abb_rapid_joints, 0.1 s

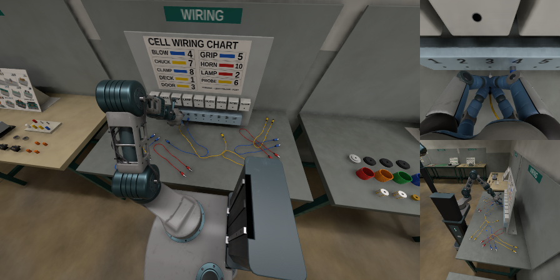R joints 24 61 25 120 3 -4 139, 235 -568 86, -1 -63 -78, -70 55 -45, 4, tips 0 -9 154, 8 0 154, 0 15 157, -14 0 157. Torso joints 590. Base. Head -83 52. Camera -51 88 736, 7 -62 -78, -99 -12 0
MoveAbsJ [23.8,61.4,25.2,120.0,3.4,-4.3,139.3], vmax, fine, tool0;
g_MoveTo 4.5;
Set_thumb [0.0,-8.9,153.9];
Set_index [8.4,0.0,153.6];
Set_middle [0.0,14.6,156.8];
Set_ring [-14.4,0.0,156.8];
Set_torso [590.5];
Set_base [0.0,0.0,0.0];
Set_head [-83.1,51.7];

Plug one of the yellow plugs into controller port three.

MoveAbsJ [24.6,60.7,26.1,118.5,3.1,-3.7,139.0], vmax, fine, tool0;
g_MoveTo 0.0;
Set_thumb [0.0,7.4,143.1];
Set_index [-17.4,0.0,134.4];
Set_middle [0.0,-18.2,133.4];
Set_ring [18.8,0.0,133.7];
